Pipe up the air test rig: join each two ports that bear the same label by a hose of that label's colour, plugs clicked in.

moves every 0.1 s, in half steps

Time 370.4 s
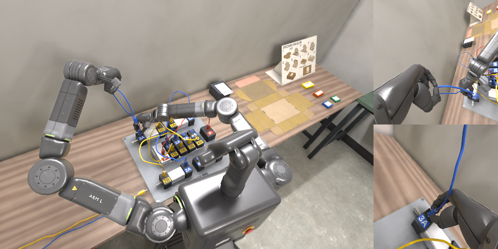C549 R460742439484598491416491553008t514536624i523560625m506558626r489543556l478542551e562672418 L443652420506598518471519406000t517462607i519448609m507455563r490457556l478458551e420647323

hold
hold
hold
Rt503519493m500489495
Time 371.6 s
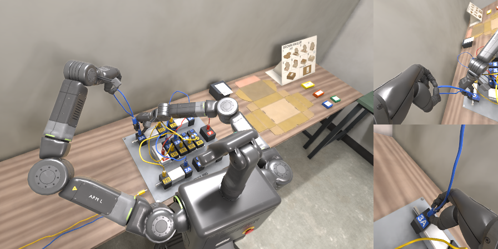C549 R460740440484598491416491553019t514530624i524566625m506564626r490542556l478541551e563672418 L444652420506598518471519406000t517462607i519448609m507455563r490457556l478458551e420647323

R526440517t501494500i500504500m501506499r500499505l501499504
R532428511i500499500
R546420489r500500502l500500502e549436506
R557412469
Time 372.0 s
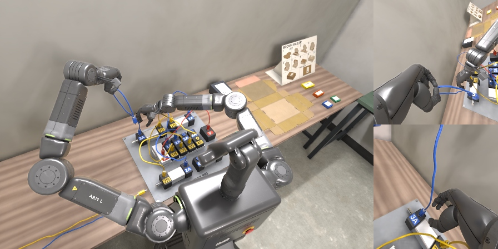C549 R467726442483598491416491553030t515525624i524570625m507570625r490541562l478540556e571663420 L444653420506598518471519406000t517462607i519448609m507455563r490457556l478458551e420648323

R561408460496504499500r500500502
R556406460493508495500r500500502l500500502
R543414473486514491500r500500502
R531424483477520488500r500500502e509458486
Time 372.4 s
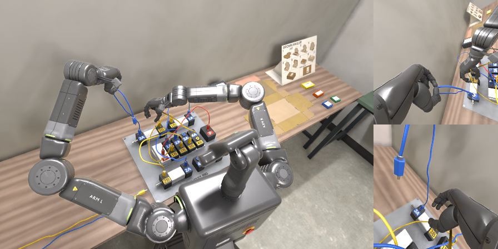C549 R478707435485598487419495558030t515525624i524569625m507570625r490541564l478540558e583649419 L444652420506598518471519406000t517462607i519448609m507455563r490457556l478458551e420648323

R522432493474524484500l501500501
R512436489474524484500
R492444474476522485500
R466454457481518489500l500499501
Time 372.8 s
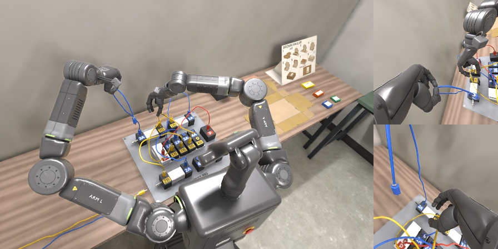C549 R480694432492595471431516570030t515525624i524569625m507570625r490541565l479540559e579642416 L443653420506598518471519406000t517462607i519448609m507455563r490457556l478458551e420648323

R444474442489510494500
R432492438e428486469
R443500451e442492473
R463500466
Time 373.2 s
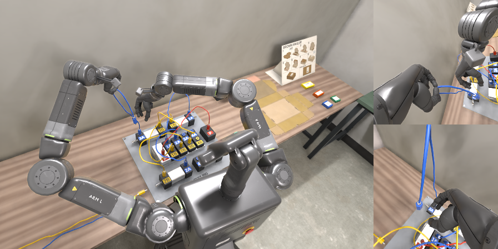C549 R467691420494594467434521572030t515525624i524569625m507570625r490541566l478539560e566640410 L443652420506598518471519406000t517462607i519448609m507455563r490457556l478458551e420647323

R485500482
hold
hold
hold
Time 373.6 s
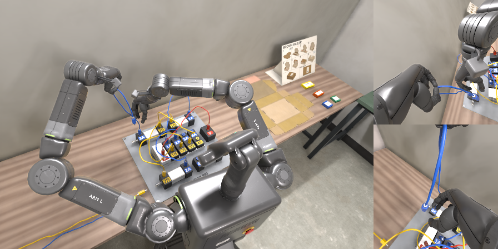C549 R465692418494594467434521572030t515525624i524569625m507570625r490541566l478539560e564640409 L444652420506598518471519406000t517462607i519448609m507455563r490457556l478458551e420647323

hold
hold
hold
hold
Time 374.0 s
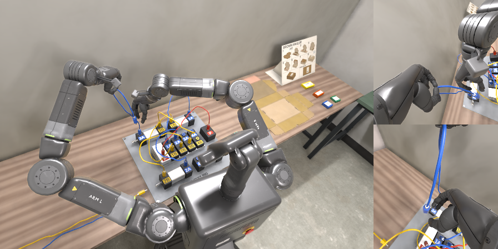C549 R465692417494594467434521572030t515525624i524569625m507570625r490541566l478539560e564640409 L443652420506598518471519406000t517462607i519448609m507455563r490457556l478458551e420647323

hold
R503498499
hold
hold
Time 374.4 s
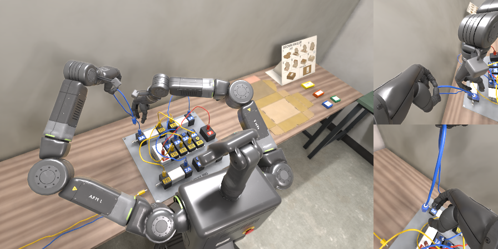C549 R465692418494594467434521572030t515525624i524569625m507570625r490541566l478539560e564640409 L444652420506598518471519406000t517462607i519448609m507455563r490457556l478458551e420647323

hold
hold
hold
hold
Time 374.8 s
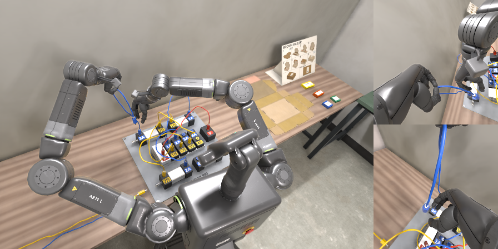C549 R465692418494594467434521572030t515525624i524569625m507570625r490541566l478539560e564640409 L444652420506598518471519406000t517462607i519448609m507455563r490457556l478458551e420647323

hold
hold
hold
hold
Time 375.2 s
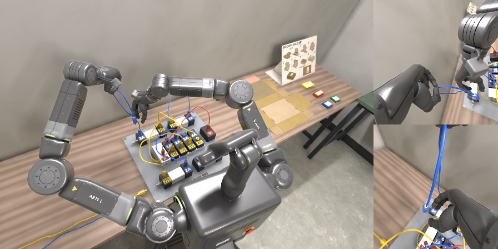C549 R465692418494594467434521572030t515525624i524569625m507570625r490541566l478539560e564640409 L444652420506598518471519406000t517462607i519448609m507455563r490457556l478458551e420647323

hold
hold
hold
hold
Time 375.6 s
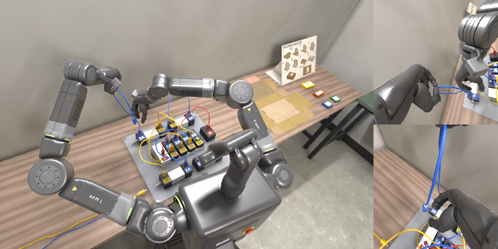C549 R465692418494594467434521572030t515525624i524569625m507570625r490541566l478539560e564640409 L444652420506598518471519406000t517462607i519448609m507455563r490457556l478458551e420647323

hold
hold
hold
hold
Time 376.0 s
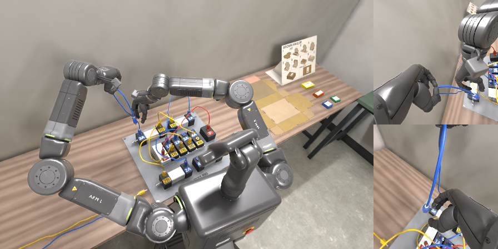C549 R465692418494594467434521572030t515525624i524569625m507570625r490541566l478539560e564640409 L444652420506598518471519406000t517462607i519448609m507455563r490457556l478458551e420647323

hold
hold
hold
hold
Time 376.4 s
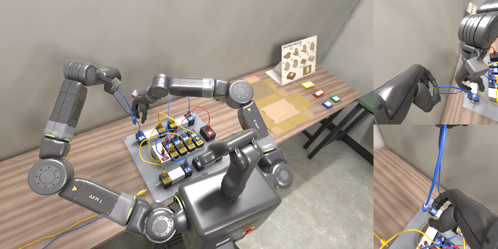C549 R465692418494594467434521572030t515525624i524569625m507570625r490541566l478539560e564640409 L443652420506598518471519406000t517462607i519448609m507455563r490457556l478458551e420647323

hold
hold
hold
hold
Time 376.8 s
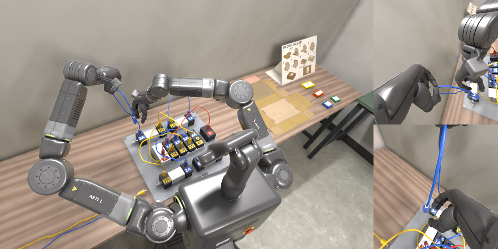C549 R465692418494594467434521572030t515525624i524569625m507570625r490541566l478539560e564640409 L444652420506598518471519406000t517462607i519448609m507455563r490457556l478458551e420647323

hold
R499492491504500501500t500499500i500501500m500501500
R491486484508500503500e493500495
R484480478511500504500e489500494
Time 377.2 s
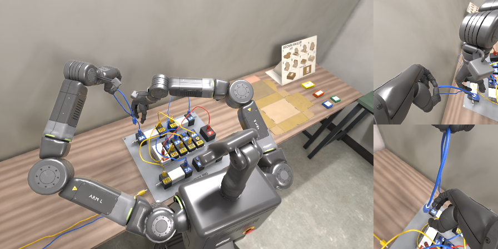C549 R464691416493595469434519573031t515524624i524570625m507570625r490541566l478539560e563639408 L444652420506598518471519406000t517462607i519448609m507455563r490457556l478458551e420647323

R483480475513500506500t500499500e491500495
R486482478511500506500e491500495
R491486482507500505500e492504497
R497490490504500501500
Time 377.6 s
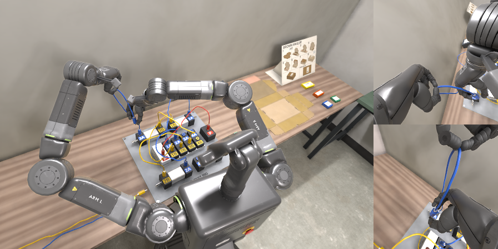C549 R460687412489597476434511574032t515523624i524570625m507571625r490541566l478539560e562639407 L443653420506598518471519406000t517462607i519448609m507455563r490457556l478458551e420648323

hold
hold
hold
R504498499499500502500t500505500i500495500m500496500
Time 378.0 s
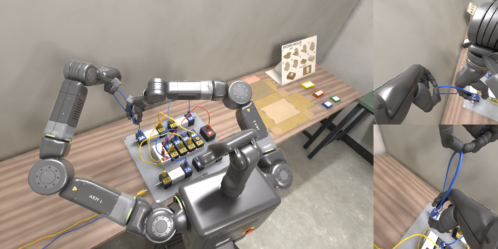C549 R460687412490597477434511574032t515523624i524570625m507571625r490541566l478539560e562639407 L444652420506598518471519406000t517462607i519448609m507455563r490457556l478458551e420648323

R504498501499500504500e502516511
R502498501496500505500t500505500i500495500m500496500e504522514
R502498501496500505500t500505500i500495500m500495500e504520512
Rt500504500i500495500e500512506
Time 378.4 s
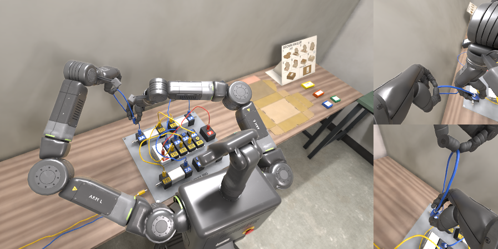C549 R460687412487596475433510574020t515529624i524564625m507565625r490541566l478539560e563643409 L444653420506598518471519406000t517462607i519448609m507455563r490457556l478458551e420647323

Rt500504500i500495500m500495500
Rt500504500i500495500m500495500
Rt500504500i500495500m500495500
Rt500500499i500499500m500495500
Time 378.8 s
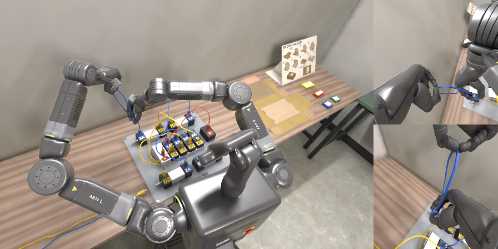C549 R460687412486596475433510574012t515532625i524559626m507560625r490541566l478539560e563643410 L443652420506598518471519406000t517462607i519448609m507455563r490457556l478458551e420647323

Rt501506498i499497499m500498499
Rt501515495i498493497m499496497r500500498l501501498
Rt502522493i498490496m499493496r500500497
Rt502520493m499492496l501501497
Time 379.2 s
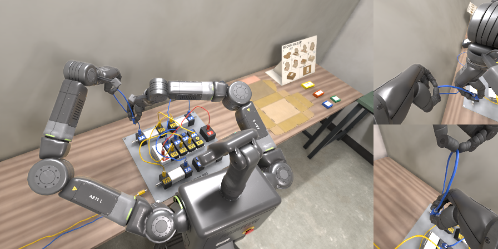C549 R460687412486596475433510574009t515534624i524558625m506559625r490541564l479539558e563643410 L443652420506598518471519406000t517462607i519448609m507455563r490457556l478458551e420647323

Ri498490496r500500497
Rr500500497l501500498
Rt502514495i499491497m500493497l500500498
Ri499491497r500500497l500500498
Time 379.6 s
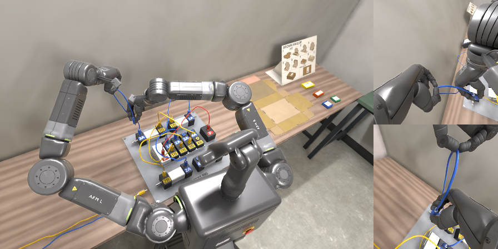C549 R460687412486596475433510574009t515535624i524558625m506559625r490541561l479540555e563643410 L443652420506598518471519406000t517462607i519448609m507455563r490457556l478458551e420647323

Rl500500498
R506498500r500501497l500501498 L507498498
R523498506501496503500 L525502500
R543500517501490503500r500501498l500501498 L549506504e505492504
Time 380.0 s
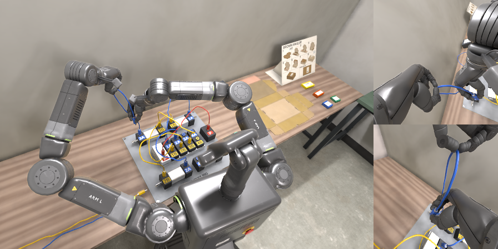C549 R461687413486596475432509573009t515535624i524558625m506559625r490541558l478541553e565643411 L445653420506598518471519406000t517462607i519448609m507455563r490457556l478458551e420647323

R569502528502486505500 L580512509e509486510
R585504536502482507500 L600516511e513484517
R592504538502480507500r500501499l500501499 L606520511500498500500
R592504538502478507500e596528527 L608520512
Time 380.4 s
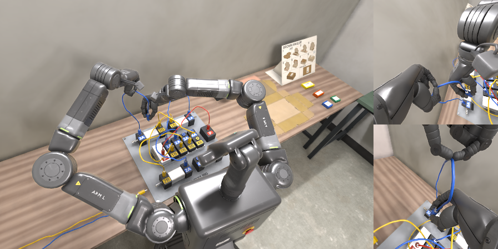C549 R477688420485596475424505565009t515535624i524558625m506559625r490542556l478541551e582647418 L463656423505598518471519406000t517462607i519448609m507455563r490457556l478458551e423644327

R592506538504478508500e597532521 L607522510500498500500
R592504540504478508500e592536515 L607522510
R592506540502478505500e588540509 L609520510
R594506541502478505500e588540503 L611522511500498500500
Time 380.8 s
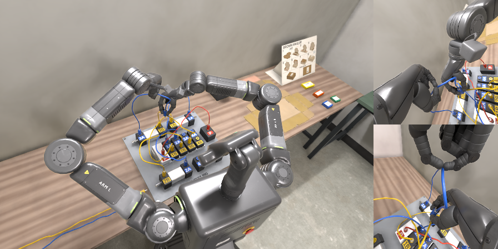C549 R496690429484595475414499552009t515535624i524558625m506559625r490542556l478542551e603654422 L486661426505598518472519406000t517462607i519448609m507455563r490457556l478458551e429639335

R592514538502480505500 L604530511
R587522537502480507500 L600538509
R576540531502482505500 L590556504
R561552525503486503500 L575568498502498501500
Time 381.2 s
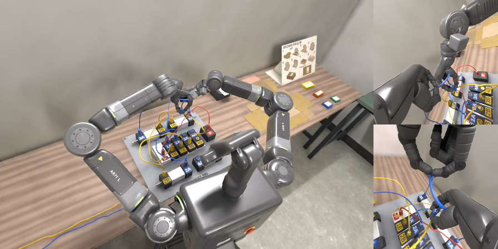C549 R514695438483595474408494539009t515535624i524558625m506559625r490542556l478542551e619665422 L507670429505598518473519406000t517462607i519448609m507455563r490457556l478458551e438635345

R543568517501490503500 L556582492e523508531
R526578509501494503500e525540496 L539592484501498498500e514514526
R513586505500496500500e514536496 L525600477e506528525
R504584501 L517600474e500534525
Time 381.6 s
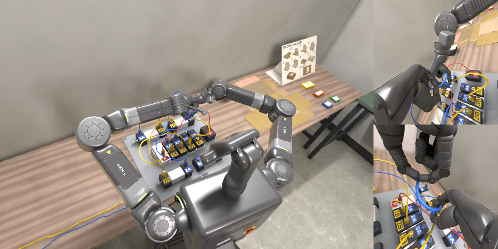C549 R521712441483595474406492534009t515535624i524558625m506559625r490542556l478542551e625673420 L517689427505598518474519405000t517462607i519448609m507455563r490457556l478458551e441638352

R499590497 L514602473e499542527
R499582497 L511594474500498500500e499544527
R499570497 L508580477e500544525
R499554497 L507564481e503540522
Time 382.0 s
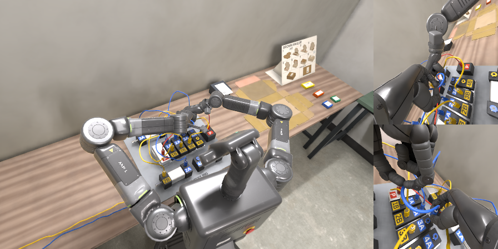C549 R521729441483595474406493534009t515535624i524558625m506559625r490542556l478542551e625681420 L519709422505598518475519405000t517462607i519448609m507455563r490457556l478458551e441647357

R499540497 L505548485e501528515
R499532496 L505538487
R499516497 L503518492
L499506496
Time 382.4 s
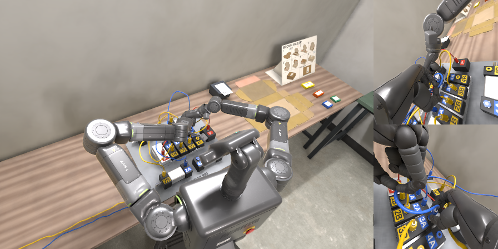C549 R521737441483595474406493534009t515535624i524558625m506559625r490542556l478542551e625684420 L521718420504598518475519405000t517462607i519448609m507455563r490457556l478458551e441652360

hold
hold
hold
hold
R497496497 L496498499
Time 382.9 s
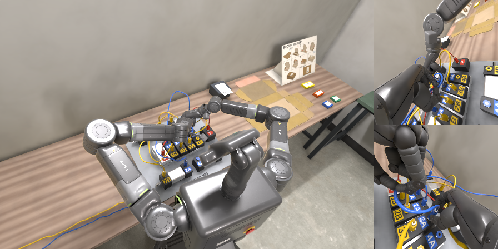C549 R521737441483595474406493534009t515535624i524558625m506559625r490542556l478542551e625684420 L520718420504598518475519405000t517462607i519448609m507455563r490457556l478458551e441652360

L494498498
hold
hold
hold
R499500497503500499500
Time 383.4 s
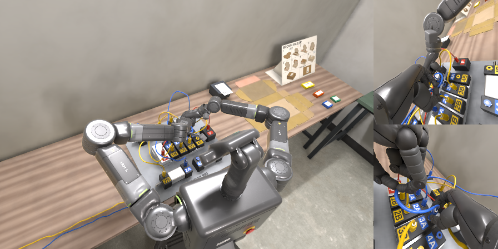C549 R521736441483595474406493534009t515535624i524558625m506559625r490542556l478542551e624684420 L520718420505598518475519405000t517462607i519448609m507455563r490457556l478458551e441652359

R499502497504500499500
R497502497506500500500
R499502497507500498500
R499504497
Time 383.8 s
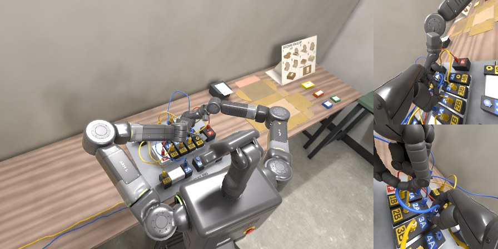C549 R520737441484596478406492533009t515535624i524558625m506559625r490542556l478542551e624684420 L520718420504598518475519405000t517462607i519448609m507455563r490457556l478458551e441652359

R499506497503498499500
R499510497
R501510496
R501510496t502516495r500501500
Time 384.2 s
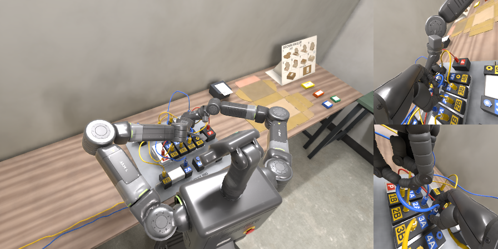C549 R520739441484596479406492532009t515535624i524558625m506559625r490542556l478542551e624685420 L520718420504598518475519405000t517462607i519448609m507455563r490457556l478458551e441652359

Rt502519493i498490496m500492496
Rt502521492i497489496m500490496
Rt502522492
hold
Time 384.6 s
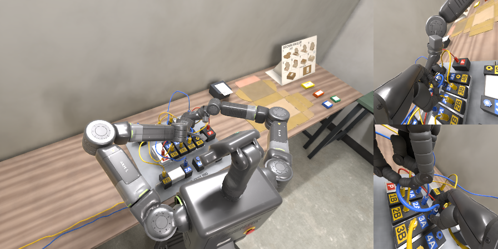C549 R520739441484596479406491532009t515535624i524558625m507559625r490543556l478542551e624685420 L520718420504598518475519405000t517462607i519448609m507455563r490457556l478458551e441652359

R501504498m499490495
R501498498
R499492497
R499486497
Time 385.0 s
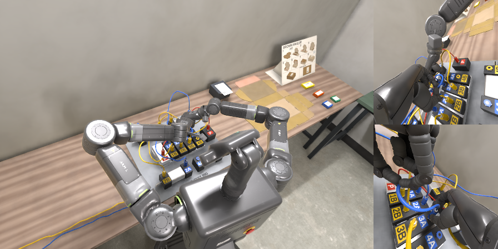C549 R520739441485596478406492532008t515535624i524558626m506559625r490543556l478542551e624685421 L520718420505598518475519405000t517462607i519448609m507455563r490457556l478458551e441652359

R499484497t502515495i498491497m499492497
hold
hold
R499498497
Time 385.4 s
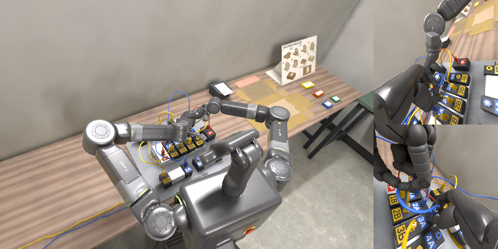C549 R520737441485596478406492532009t515535624i523559626m506559625r490543556l478542551e624684421 L520718420504598518475519405000t517462607i519448609m507455563r490457556l478458551e441652359

hold
hold
R499500497498502499500
R499502497496502499500
R499502497494500498500
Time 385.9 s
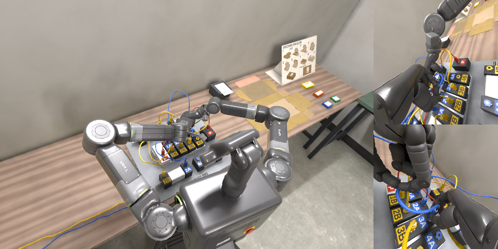C549 R520737441485596477406493533009t515535624i523559626m506559625r490543556l478542551e624684421 L520718420504598518475519405000t517462607i519448609m507455563r490457556l478458551e441652359

R498502499494500498500
R501504498
R501508498
R501512498
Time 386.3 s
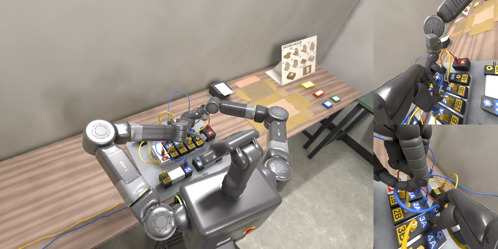C549 R520739441485596475406495534009t515535624i523559626m506559625r490543556l478542551e623685421 L520718420504598518475519405000t517462607i519448609m507455563r490457556l478458551e441652359

R501510498
hold
R501504498499500497500t501518494i498489496m500492496
Rt502520493i498488496m500491496
